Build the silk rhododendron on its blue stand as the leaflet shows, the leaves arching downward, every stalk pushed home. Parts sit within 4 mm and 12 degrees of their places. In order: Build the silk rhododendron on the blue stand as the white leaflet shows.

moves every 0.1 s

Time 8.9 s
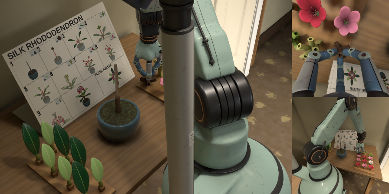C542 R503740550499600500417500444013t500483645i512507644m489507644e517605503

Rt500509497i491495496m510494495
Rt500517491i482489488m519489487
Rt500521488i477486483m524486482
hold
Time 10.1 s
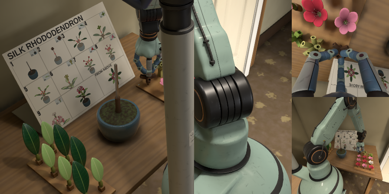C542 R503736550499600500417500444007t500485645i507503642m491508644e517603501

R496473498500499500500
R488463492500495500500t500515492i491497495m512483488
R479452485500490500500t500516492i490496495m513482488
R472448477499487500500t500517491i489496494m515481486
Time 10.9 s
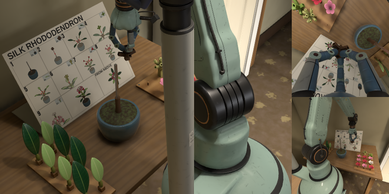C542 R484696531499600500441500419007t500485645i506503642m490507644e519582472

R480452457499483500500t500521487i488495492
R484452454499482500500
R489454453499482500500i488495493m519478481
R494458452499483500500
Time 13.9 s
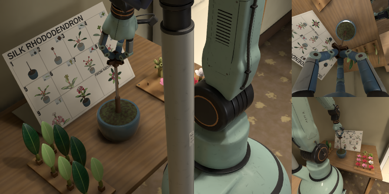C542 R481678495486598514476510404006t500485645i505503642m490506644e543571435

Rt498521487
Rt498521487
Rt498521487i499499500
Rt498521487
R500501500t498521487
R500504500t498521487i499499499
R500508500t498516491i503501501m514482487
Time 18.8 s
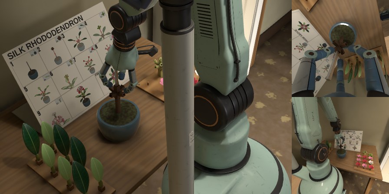C542 R481702494487598512476509403040t500474646i528515648m478513647e529573448

R505460495i495497498
R505460495
R504468496
R500478497498500500500i498499499m502499499
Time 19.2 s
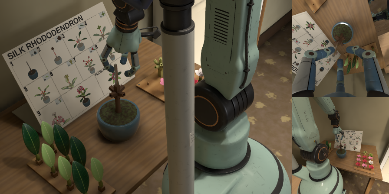C542 R483686492487598512476509403036t500474646i523513647m478513647e541571437

R494485496497499500500t500507498i489494496m511494496
R487490494495498501500t500501500i498499500m502499500
R481497491492498502500t500509497i489494495m511494495
R477507487488499501500t500499501i501501501m499500501
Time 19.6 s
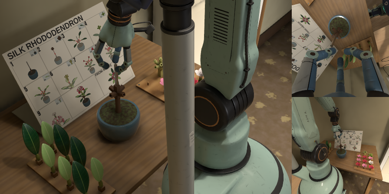C542 R477682488485599502478499402019t500480644i515508643m486508644e541571437

R476517483485501500500t500506498i492496497m508495497
R478527479483503498500t500496502i506504503m494504503
R482540473483502495500
R485549468485499494500t500496502m493504503
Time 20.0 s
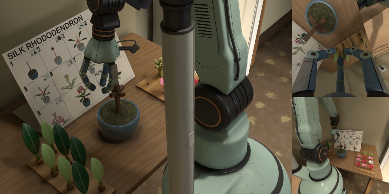C542 R468696477491597479475477406027t500478646i518511646m482511646e526574450

R486552465488496495500
R487549465491495496500
R488543467494496498500
R490533473497497499500
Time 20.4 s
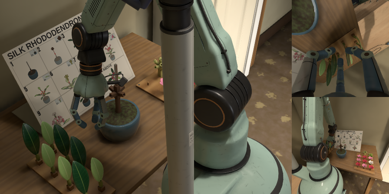C542 R463716462498595468479468408030t500477647i520512646m481511647e507582459

R494519483
R497509492
hold
hold
hold
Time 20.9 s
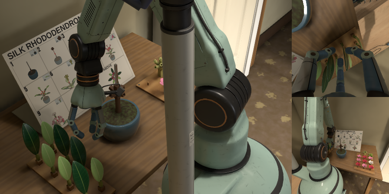C542 R462719459498594467480468408030t500477647i520512646m481511647e502584460

hold
hold
R496506495500501500500
R492512489
R489517485
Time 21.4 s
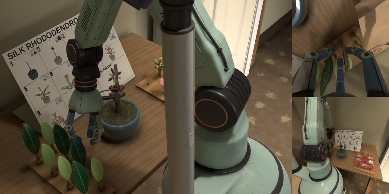C542 R460722457498594467479468408030t500477647i520512646m481511647e499586460

R489518483
R491517484
R493514486
R495510489
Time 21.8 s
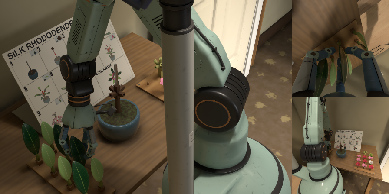C542 R456730449498595467479468408030t500477647i520512646m481511647e491590459

R497507492
R499503495
hold
hold
Rt500505500i497498500m504497500
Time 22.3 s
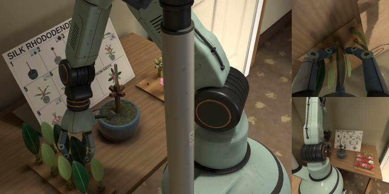C542 R455731448498595467479468408030t500477647i520512646m481511647e490591458

hold
Rt500505500i497498500m505497500
Rt500505500i496498500m505498500
Rt500505500i497498500m505498500
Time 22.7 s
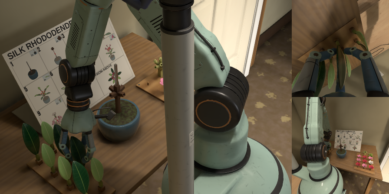C542 R455731448498595467479468408019t500483647i516510646m485508647e490591458

Rt500505500i496498500m505497500
Rt500505500i496498500m505497500
Rt500505500i496498500m505497500
Rt500505500i496498500m505497499
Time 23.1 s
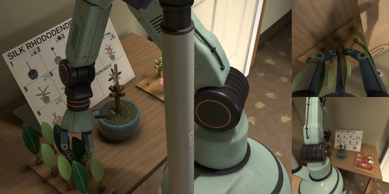C542 R455731448498595467479468408007t500490647i512507646m491505647e490591458

Rt500505500i496497500m505497499
Rt500502499i499499499m502499499
Rt500509494i488492492m513493492
R500501500t500518488i477486483m523487482
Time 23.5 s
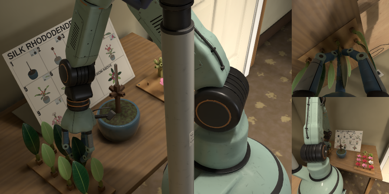C542 R455731448498595467479468408001t500493646i510506646m494503646e490591458

Rt500524484i470483476m529483474
hold
Rt500522485i472484477
hold
hold
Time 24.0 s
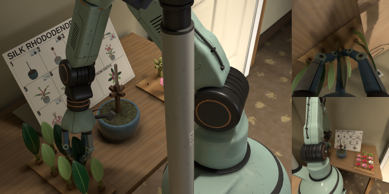C542 R455731448498595467479468408000t500494645i509506645m495503646e489591458

R500493500
R499486501
R499483502
R499481504499502500500
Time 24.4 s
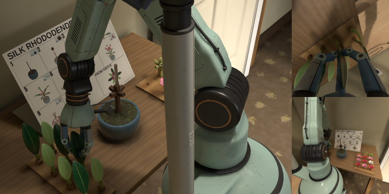C542 R455726448498595467479468408000t500494645i509506645m495503646e493589457

R499475514497507500500
R501469527495512499500
R504467540492517498500
R506468547490520499500
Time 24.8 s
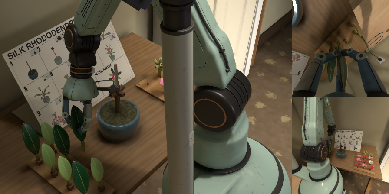C542 R456712461491591460460460418000t500494645i509506645m495503646e503584460

R509470550489521499500
R512473550489521500500
R514474550488521501500
R517475550488522501500
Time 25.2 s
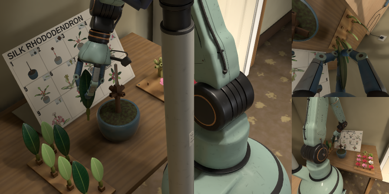C542 R460701480478584451440449439000t500494645i509506645m495503646e512582468

R520477551486522501500
R523481549485521502500
R526488548482521501500
R530495545479521501500
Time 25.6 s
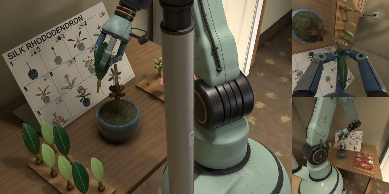C542 R470691504457569442425437479000t500494645i509506645m495503646e519586480

R534504541477521501500
R537512536475521501500
R540518530474519502500
R542521524474518503500
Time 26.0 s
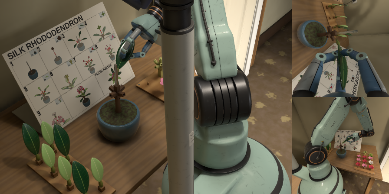C542 R486696518437545436428436527000t500494645i509506645m495503646e528599500

R541523518475517505500
R536523511478515505500
R525520502483512505500
R514516495488509504500
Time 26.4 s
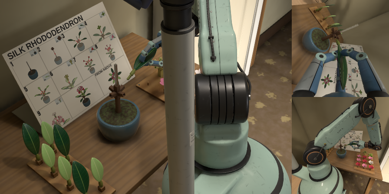C542 R499704522422520441441444559000t500494645i509506645m495503646e541615515

R504511492493505502500
R497506493
hold
hold
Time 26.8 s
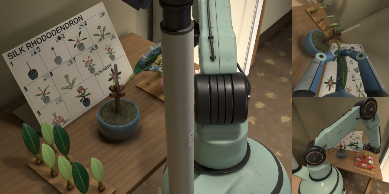C542 R499706520420517443444446563000t500494645i509506645m495503646e543618517

hold
hold
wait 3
R496502497
R493504495499500501500
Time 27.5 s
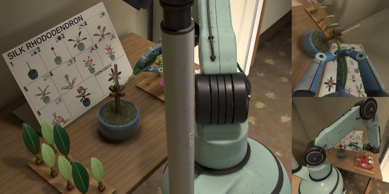C542 R499707519420518443443446562000t500494645i509506645m495503646e542618517

R493504494
R494503494
R496502496
R499501498
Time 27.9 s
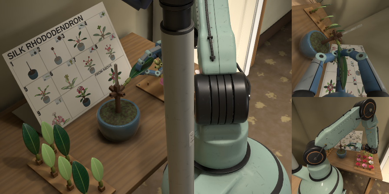C542 R496708517420516442444446563000t500494645i509506645m495503646e540619517

hold
hold
hold
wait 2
R499502497498502501500
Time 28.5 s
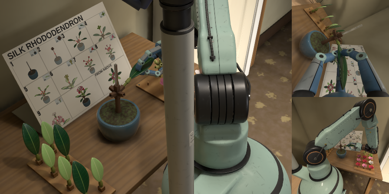C542 R496708517420516443444446563000t500494645i509506645m495503646e541619517

R497504493497503502500
R496506492497503502500
R496505494497502502500
R498503497
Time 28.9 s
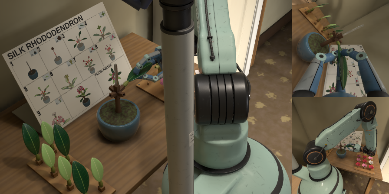C542 R494710514417511445448448568000t500494645i509506645m495503646e541621518

R500501500t500517489i478487484m522487482
Rt500506497i492495496m508495495
R500500500t500499500i501500500m499500500
Rt500497500i502501500m497501500
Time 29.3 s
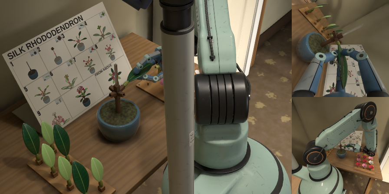C542 R495710514417511445448448568003t500492646i511507646m493504646e541622519

Rt500495500i504502500m496502500
Rt500487500i511506500m489507500
Rt500487500i511506500m489507500
Rt500491501i505503501
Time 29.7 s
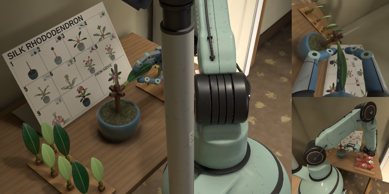C542 R494710514417511445448448568026t500479646i521512646m483509646e541622519

Rm496503501
Ri498499500
hold
hold
R508500500
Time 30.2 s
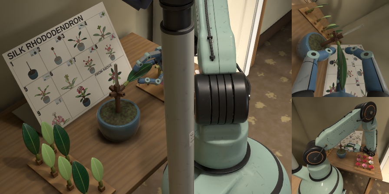C542 R495710514417511445448448568029t500478647i520511646m481512647e541622519

R517501501
R526502501
R531501501
R528498501
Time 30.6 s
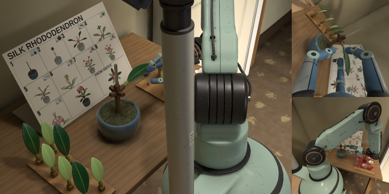C542 R506710515417511445449448568029t500478647i519511646m481512647e548622519

R522495501
R517493501499498499500
R513491502498495497500t500499500i501500500m499500500
R506486505496489493500
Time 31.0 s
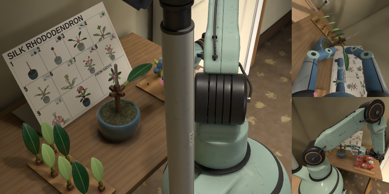C542 R513707515420513441443451566029t500477647i520511646m481511647e552621518

R498481507494484488500
R489476508494480482500
R482472508495477478500
R476470507498476476500
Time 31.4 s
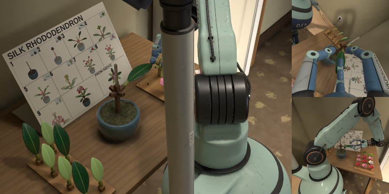C542 R510698518444524421418472550030t500477647i520511646m480512647e540614514

R471470506501478476500
R466469505505480476500
R463470502508481477500
R459470499511482478500
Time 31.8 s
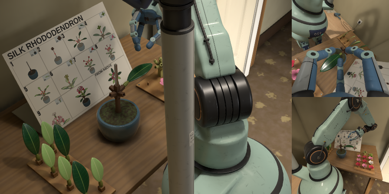C542 R495684520488546412402508517030t500477647i520511646m480512647e522607506

R456472496514484479500
R454475493516485481500
R452477489517487483500
R449480486519489484500
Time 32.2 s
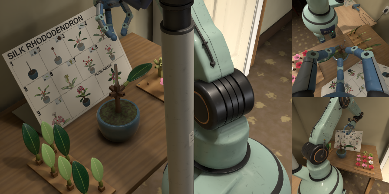C542 R476673516523565428406534501030t500477647i520511646m480512647e506602494

R448484483520490486500
R447490479520492487500
R446495476521494488500
R447502473521495489500
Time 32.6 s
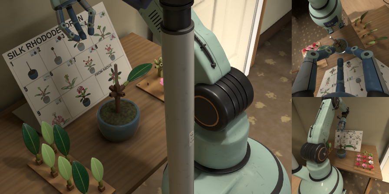C542 R456670509542576451413549503030t500477647i520511646m480512647e492602482

R448509470522497490500
R449516467523499491500
R452522465522500492500
R456528464522501493500
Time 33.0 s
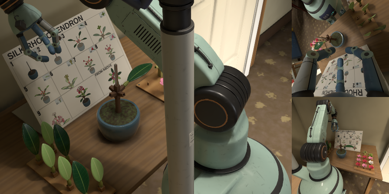C542 R432678494556581483422559521030t500477647i520511646m480512647e476609470

R459533462522502495500
R463537460522503497500
R467540459522503498500
R471543458522502499500
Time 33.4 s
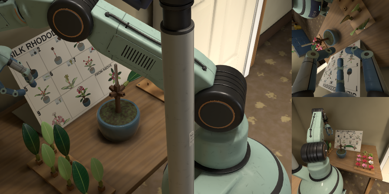C542 R417694477560579508426552543030t500477647i520511646m480512647e463622457

R475544457522502500500
R480547457522502502500
R485549458521502503500
R490549461520501504500
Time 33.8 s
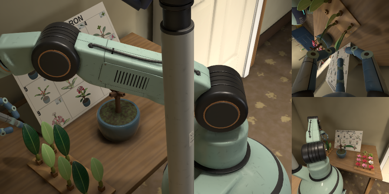C542 R409715459559574532427533559030t500477647i520511646m480512647e454636441

R495547465518501505500
R501539475514500505500
R506530485510500504500
R507519494506500503500
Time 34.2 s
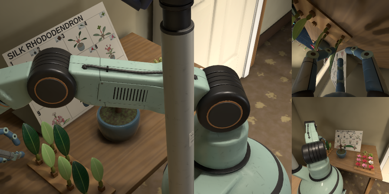C542 R409730451555570545425518564030t500477647i520511646m480512647e451646430

R505508500
R503502502
hold
hold
hold
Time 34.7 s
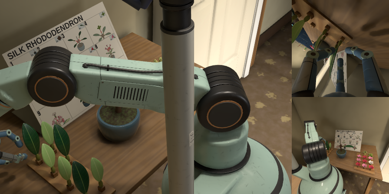C542 R411732451554570547425515565030t500477647i520511646m480512647e452645430

hold
R507502507
R514504514499501500500
R516505516
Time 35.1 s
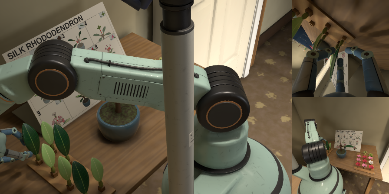C542 R415733455555570546426516565030t500477647i520511646m480512647e452642432

R515504515
R513504511
R510502507
R506501504
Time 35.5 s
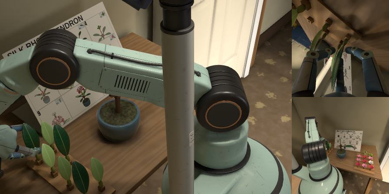C542 R419734459555570545426516565030t500477647i520511646m480512647e454637435

R502500501
hold
Rt500506500i496498500m505497500
hold
Rt500506500i496498500m505497500
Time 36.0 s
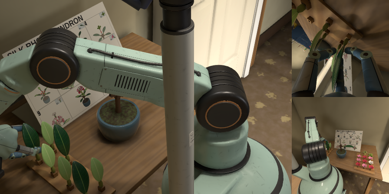C542 R420734459555570545426516565026t500480647i519511647m482510647e454636435

Rt500506500i496498500m505497500
Rt500506500i496498500m505497500
Rt500506500i496498500m505497500
Rt500506500i496498500m506497499
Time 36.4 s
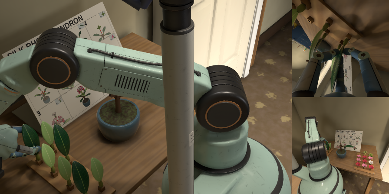C542 R420734459555570545426516565011t500488647i514508647m488507647e454636435

Rt500506499i496498500m506497499
Rt500501499i495497500m501499499
Rt500506496i494496496m507495495
Rt500516491i483489488m518488487
